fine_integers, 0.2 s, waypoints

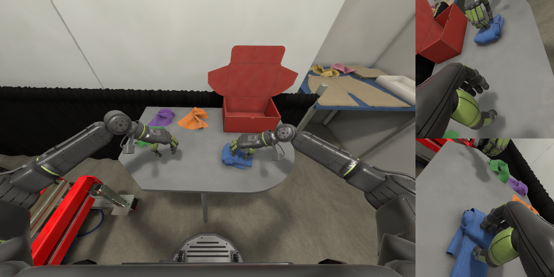R 475 -148 828, 5 17 -99, 29 94 17, 35, tips 15 22 124, 21 72 125, 4 72 125, -13 73 121, -28 74 109. L 453 176 878, 0 0 -100, -37 93 0, 41, tips 15 -19 124, 21 -75 125, 4 -75 125, -13 -75 122, -28 -77 109. Base. Head 0 48. Camera 102 0 1361, 67 0 -74, 0 -100 0
47549,-14760,82755,4620,30745,2670,3516,1518,2191,12409,2084,7219,12544,409,7196,12499,-1291,7272,12137,-2773,7431,10918,45256,17641,87833,5904,-30815,37,4065,1473,-1908,12444,2070,-7458,12538,394,-7488,12541,-1271,-7509,12160,-2753,-7672,10903,0,0,0,-14,8366

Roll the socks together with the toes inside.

47533,-14866,83363,4646,30864,1894,3787,1523,2057,12410,2080,7229,12541,410,7315,12497,-1286,7276,12133,-2768,7517,10917,45245,17673,87862,5862,-30780,80,4149,1485,-1907,12445,2067,-7465,12535,391,-7510,12531,-1268,-7523,12160,-2739,-7723,10901,56,49,2,-11,8366
